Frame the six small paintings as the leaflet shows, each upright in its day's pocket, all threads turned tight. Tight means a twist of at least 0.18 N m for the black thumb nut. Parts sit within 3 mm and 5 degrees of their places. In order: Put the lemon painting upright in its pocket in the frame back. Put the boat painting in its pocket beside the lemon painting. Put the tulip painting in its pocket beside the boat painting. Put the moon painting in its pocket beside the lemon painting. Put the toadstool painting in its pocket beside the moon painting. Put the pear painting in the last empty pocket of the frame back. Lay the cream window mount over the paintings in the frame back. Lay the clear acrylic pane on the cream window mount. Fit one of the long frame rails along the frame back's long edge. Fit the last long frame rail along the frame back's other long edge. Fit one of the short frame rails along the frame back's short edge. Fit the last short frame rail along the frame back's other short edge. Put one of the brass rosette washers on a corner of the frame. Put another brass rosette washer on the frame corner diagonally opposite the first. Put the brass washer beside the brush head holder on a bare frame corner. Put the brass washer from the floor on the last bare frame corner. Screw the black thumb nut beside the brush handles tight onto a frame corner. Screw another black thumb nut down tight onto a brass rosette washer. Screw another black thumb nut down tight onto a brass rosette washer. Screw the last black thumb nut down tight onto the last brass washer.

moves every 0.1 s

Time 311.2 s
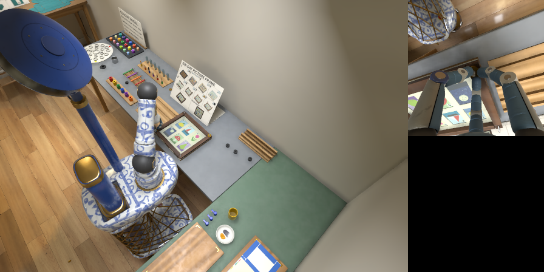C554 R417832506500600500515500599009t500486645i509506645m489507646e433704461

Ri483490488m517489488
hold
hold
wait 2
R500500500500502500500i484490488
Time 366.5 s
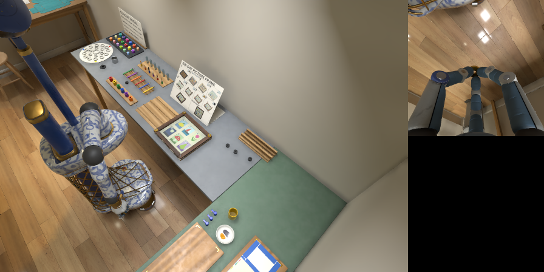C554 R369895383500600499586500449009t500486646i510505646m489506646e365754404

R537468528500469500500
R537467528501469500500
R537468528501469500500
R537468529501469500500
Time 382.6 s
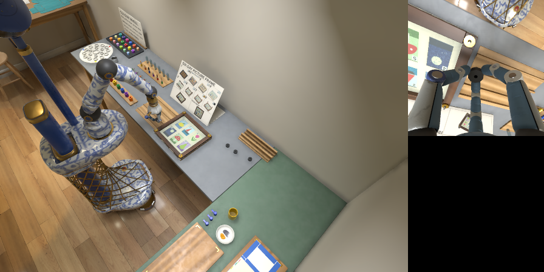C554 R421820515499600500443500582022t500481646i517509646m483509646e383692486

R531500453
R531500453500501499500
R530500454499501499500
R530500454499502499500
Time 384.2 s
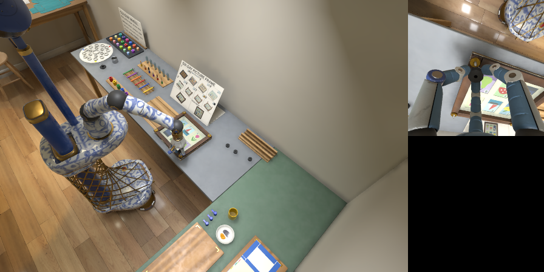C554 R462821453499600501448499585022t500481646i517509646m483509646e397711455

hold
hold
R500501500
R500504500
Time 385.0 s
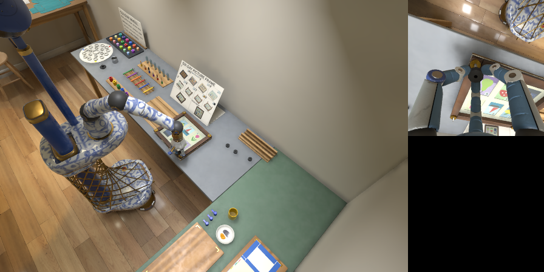C554 R461824453500600500448500585022t500481646i517509646m483509646e397712455

R500505500
R500505500
R500505500
R500505500
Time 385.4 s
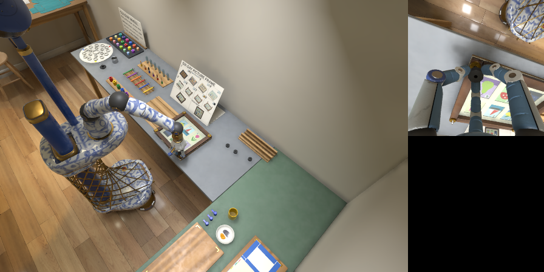C554 R461827453500600500448500585022t500481646i517509646m483509646e398713454

R500505500
R500505500
R500505500
R500505500
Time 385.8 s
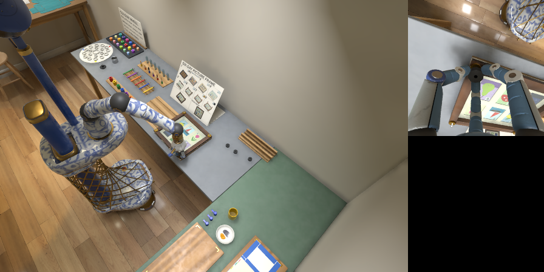C554 R461829453500600500448500585022t500481646i517509646m483509646e399714454

R500505500
R500505500
R500505500i492493496m505496498
Rm506496497
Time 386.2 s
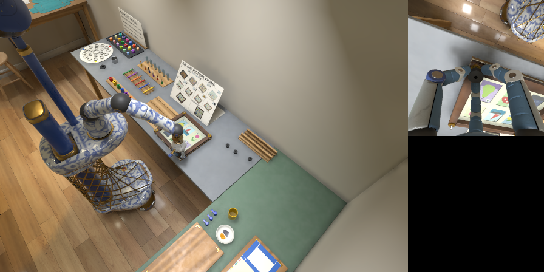C554 R462830453500600500448500585022t500481646i517509646m483509646e400715454

R500499500
hold
Ri491493495
hold
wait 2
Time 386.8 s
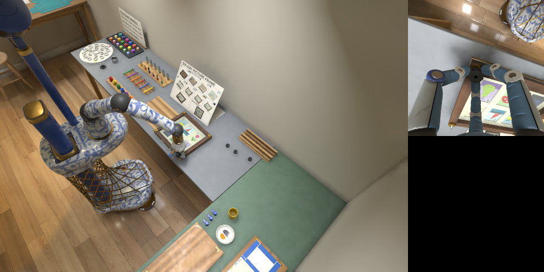C554 R462830453500600500448500585022t500481646i517509646m483509646e400715454

R500501500500514500500
R500501500500530500500
R500501500500544500500
R500501500500553501500
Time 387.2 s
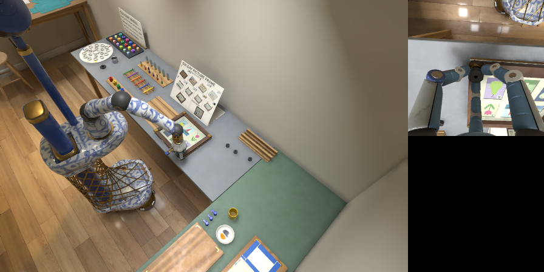C554 R462830453500600500473500596022t500481646i517509646m483509646e400714457

R500501500500558501500
R500501500499559501500
R500501500499559501500
R500501500500559500500
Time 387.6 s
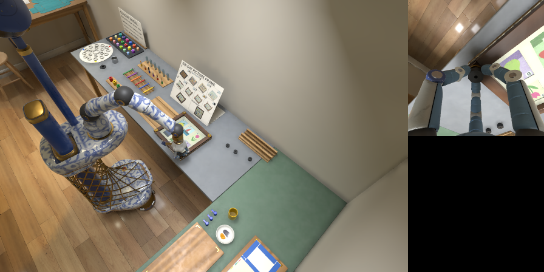C554 R462830453500600500561500579022t500481646i517509646m483509646e403713465

R499501500500559500500
R499501500500559501500
R500501500500559501500
R500501500500559501500
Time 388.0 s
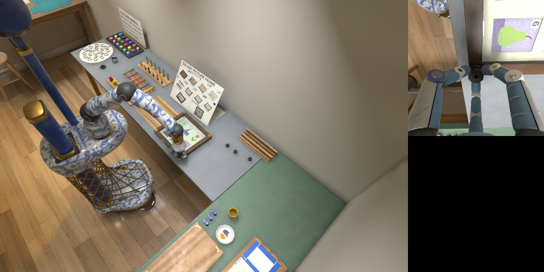C554 R462830453500600500600500507022t500481646i517509646m483510646e404714472

R499501500499559500500
R499501500499559500500
R500501500500559501500i491494496m505495498
R500501500500559501500
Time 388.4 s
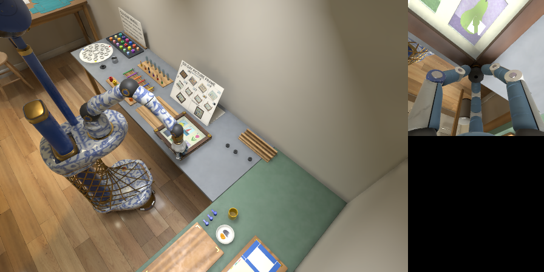C554 R462830453500600500571500429022t500481646i517509646m483510646e406715480

R500501500500559500500
R499501500499558500500
R499501500500558501500
R500501500500559501500
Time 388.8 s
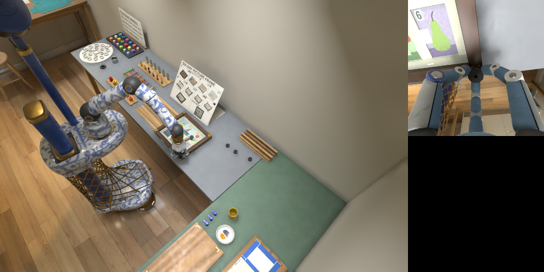C554 R462830453500600500505500400022t500481646i517509646m483509646e408717487

R500501500500559500500
R500501500499559500500
R500501500499559501500
R500501500500558501500
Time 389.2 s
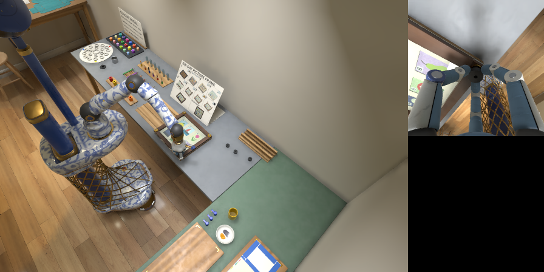C554 R462830453500600500421500438022t500480646i517509646m483509646e409721494

R500501500500558500500
R500501500500557500500
R500501500500550501500
R500501500500538501500t501506498i493496497m505497498
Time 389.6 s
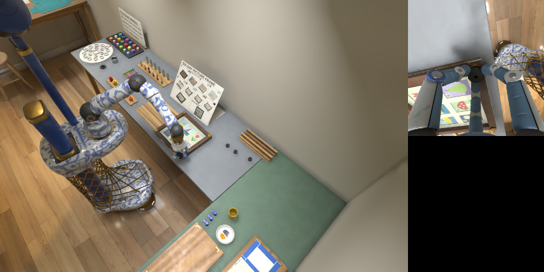C554 R461830453500600500400500505022t500481646i517509646m483509646e411725500

R500501500499521500500t500502499i498499499m502499499
R500501500499504500500t500499500i501500500m499500500
R500501500500486500500t500498500i501500500m499500500
R500501500501471500500t500498500i502500500m498501500
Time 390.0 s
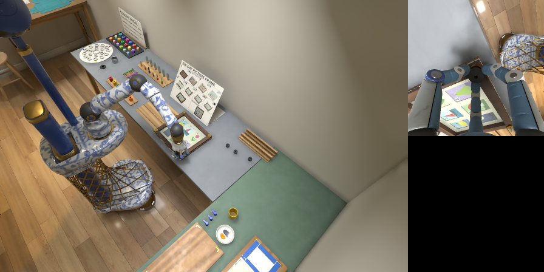C554 R462830453500600500403500523025t500479646i518510647m482510646e411726501

R500500499500456500500t500497500i502501500m498501500
R500500500500445500500t500498500
R500499500500441500500t500499500m499501500e497491487
R500499500501440500500i501501500m499501500
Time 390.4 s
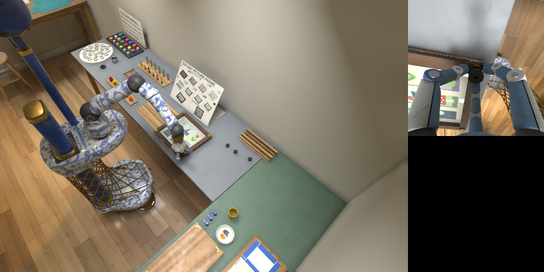C554 R462830453500600500412500453030t500477646i520511647m480510646e410722496

R500500500501439499500t500499500i501501500m499501500
R500500500501439499500m499501500
R500499500500439499500
R500499500500440500500
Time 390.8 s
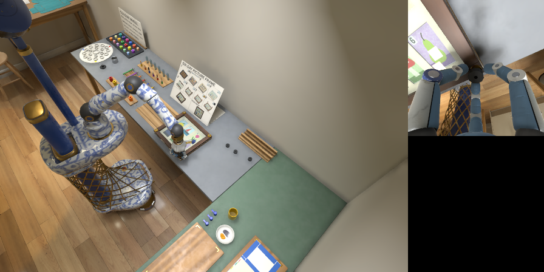C554 R462830453500600500480500402032t500476646i521512647m479512646e408718488

R500499500500440500500
R499500500501440500500
R500500500501439500500
R500500500500439500500
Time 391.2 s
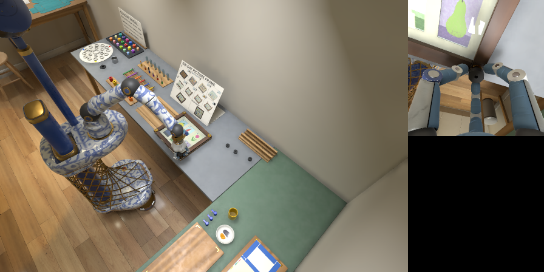C554 R461830453500600500563500422032t500476646i521512647m479512646e406715481

R500500500500439499500
R500499500501440499500
R500499500501440500500
R500500500500439500500
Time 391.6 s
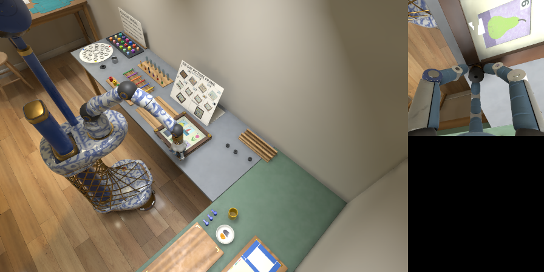C554 R462830453500600500599500488032t500476646i521512647m479512646e404714473

R500500500500439500500
R499500500501440500500
R500500500501440500500
R500500500501440499500
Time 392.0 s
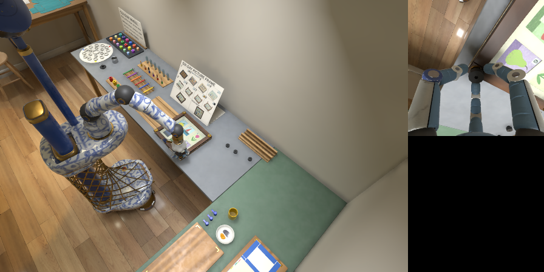C554 R461830453500600500573500569032t500476646i521512647m479512646e403714465

R500499500500440499500
R500499500500439499500
R500500500500439500500
R500500500500441500500t500502500i498499500m502499500
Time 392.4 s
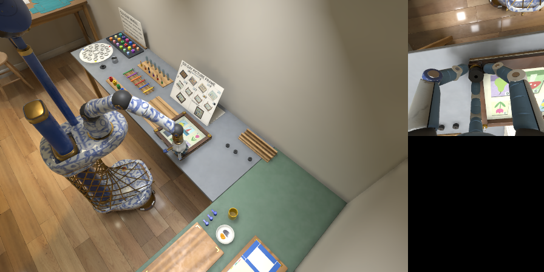C554 R462830453500600500483500598032t500476646i521512647m479512646e401715457

R500500500501449499500t500507500i493496500m507496500
R500500500501461499500t500502500i498499499m502500499
R499500500500478500500t500504499i494497498m506497498
R500500500500492500500t500505497i491494495m509495495
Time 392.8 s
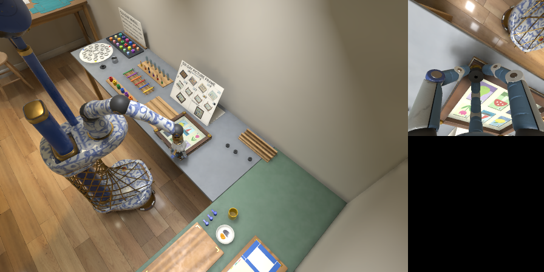C554 R462830453500600500432500573025t500479646i518511646m482510646e399716452

Rt500504498i494496497m506497497
R500499500t500503499m506498498
hold
hold
R500500500500515500500
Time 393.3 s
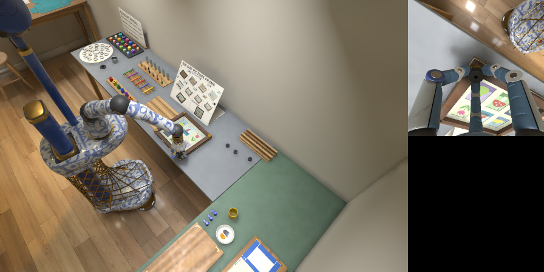C554 R462830453500600500431500573023t500480646i517510646m483509646e399716452

R500500500500531500500
R500500500499546501500i493497497m506497497
R500500500499555501500t500504498i492497497m506496497
R500500500500559501500t500505498i491496496m507495496
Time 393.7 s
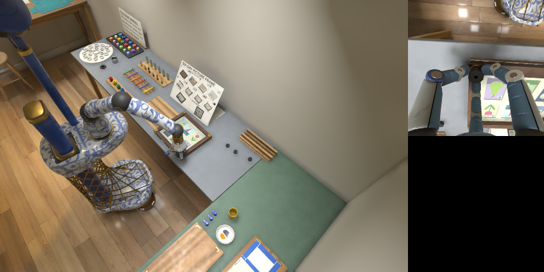C554 R462830453500600500484500599023t500480646i518509646m484510646e401715457

R499499500500560500500
R499500500500561500500
R500500500500561501500
R500500500500561501500i491497496
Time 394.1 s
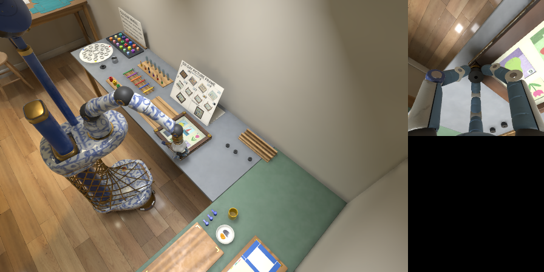C554 R462830453500600500566500575023t500481646i517510646m483510645e402713465

R500500500499561501500
R499499500499560501500
R500500500500560501500
R500500500500561500500
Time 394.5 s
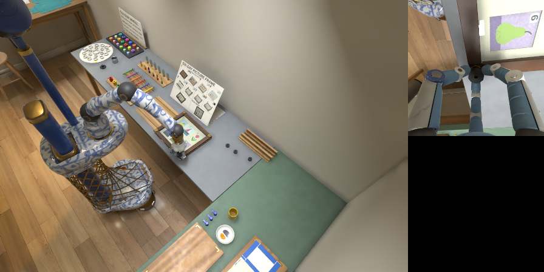C554 R462830453500600500600500498023t500481646i517510646m483510645e405714473

R500499500499561500500
R500500500499560500500
R500500500500560500500
R499499500500561500500
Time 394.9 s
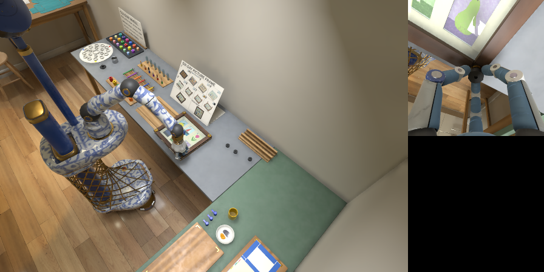C554 R462830453500600500562500422023t500481646i517510646m483509645e406715481

R500500500500561501500
R500500500500561501500
R500499500499560500500
R499500500499560500500
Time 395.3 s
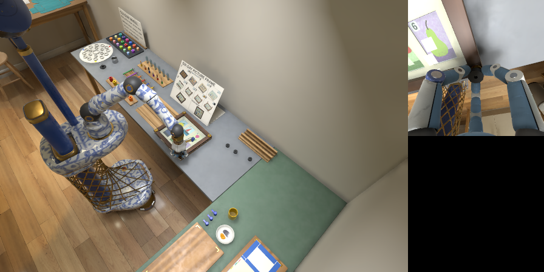C554 R462830453500600500479500402023t500480646i517510646m483509645e408718488

R500500500500561500500
R500500500500561501500
R500500500500561501500
R500500500499560501500
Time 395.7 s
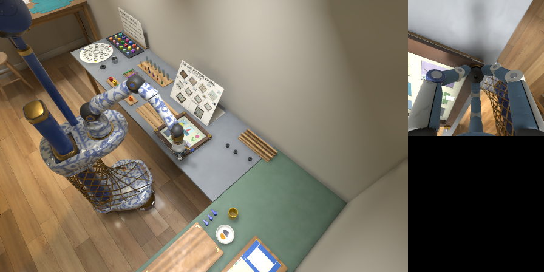C554 R462830453500600500417500444023t500481646i517510646m483509645e410722495

R500499500499559500500e504513519
R500500500499551500500
R500500500500540500500t500504499i493497498m505496498
R500499500500522500500t500501499i498499499m502499499
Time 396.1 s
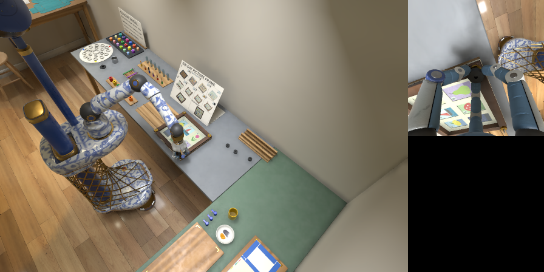C554 R462830453500600500403500525023t500481646i517510646m483509645e411727501

R500500500500504500500t500499500i501500500m499500500
R500500500500486500500t500498500i501501500m499501500
R500500500500471500500t500498500i501501500m498501500
R500500500500456500500
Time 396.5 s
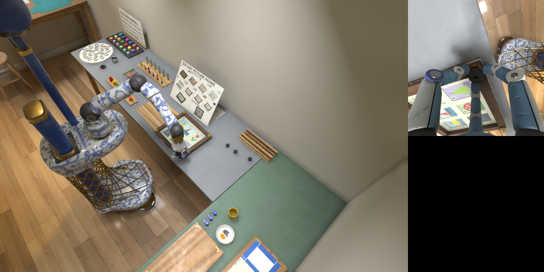C554 R462830453500600500401500511027t500479646i518511646m481510646e411726500

R500499499500445500500
R499499500500441500500t500499500i501500500
R500499500500440500500m499501500
R500500500501439500500t500498501i502501501m499501501
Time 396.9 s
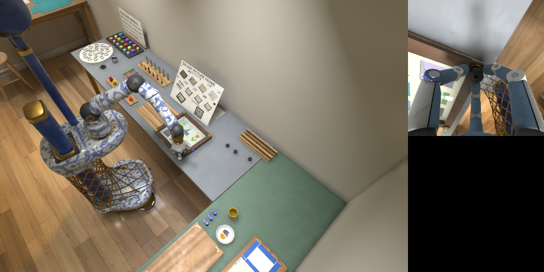C554 R461830453500600500417500444028t500478646i519511646m480511646e409721494

R500500500501439500500
R500499500501439499500m499501501
R500499500501440499500
R500499500500440499500i501500500
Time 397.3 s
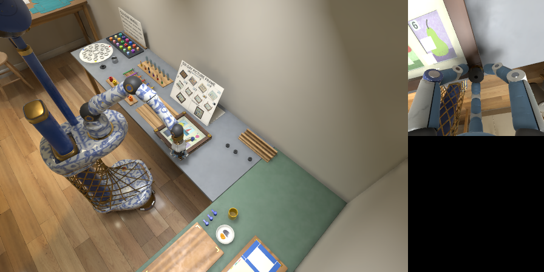C554 R462830453500600500502500400032t500476647i520512647m479512647e408717486

R500500500500439500500
R500500500500439500500
R500500500501440500500
R500500500501440500500
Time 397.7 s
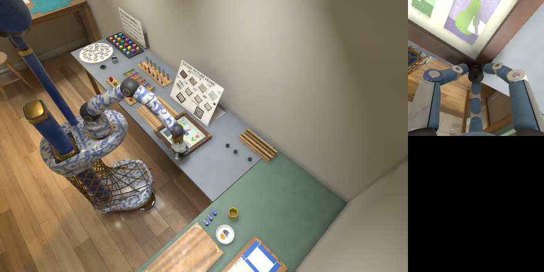C554 R462830453500600500578500438032t500476647i521512647m479512647e406715479

R500499500500439500500
R500499500500439499500
R499499500501440499500
R499500499501440500500
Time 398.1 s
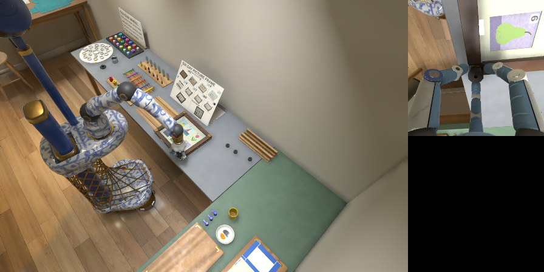C554 R462830453500600500598500521032t500476647i521512647m479512647e404713471

R500500500500440500500
R500500500500439500500
R500500500500439500500
R500500500501440499500
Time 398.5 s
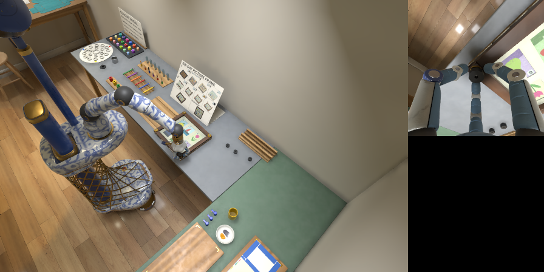C554 R461830453500600500547500589032t500476647i521512647m479512647e402714463

R500500500501440499500
R500499500500440499500
R500499500500441500500t500503500i497499500m503498500
R500500500500449500500t500505500i495497500m504497500
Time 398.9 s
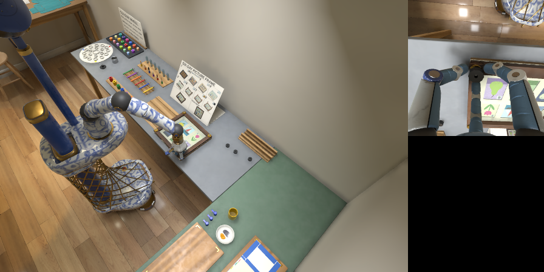C554 R462830453500600500463500593031t500476647i521512647m479512647e400715455

R500500500500460499500t500505500m505497500
R499500500500477499500t500505500i495497500m505497500
R499500500500492500500t500503500i499500500m501500500
R500500500t500504498i495497497m506498497
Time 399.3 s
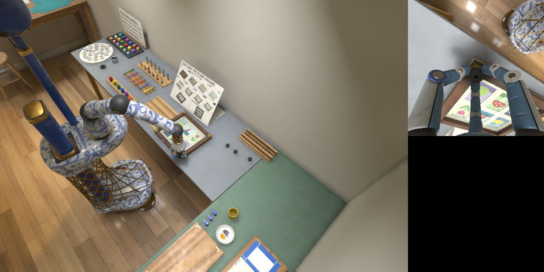C554 R462830453500600500431501572024t500481647i517510648m481509648e399716452

Rt500506497i492495496m509497496
R500500500500503500500t500505497m509497496
R499500500500515500500
R499500500500530500500
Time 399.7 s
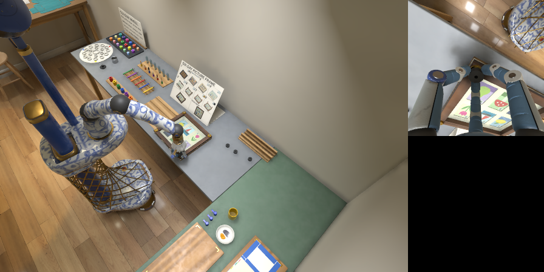C554 R462830453500600500437500578023t500481646i517509647m483509647e399716452

R500501500500544501500
R500500500500555501500t500506498i491496496m509496496
R500500500500560501500t500507497i490496495m510495495
R500500500499561500500i489496495m510494495
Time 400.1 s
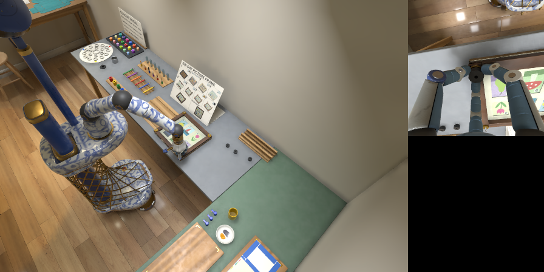C554 R462830453500600500506500600022t500481646i517509647m483510646e401714459

R500500500499560500500
R500500500500560501500
R500500500500561501500
R500500500500561501500
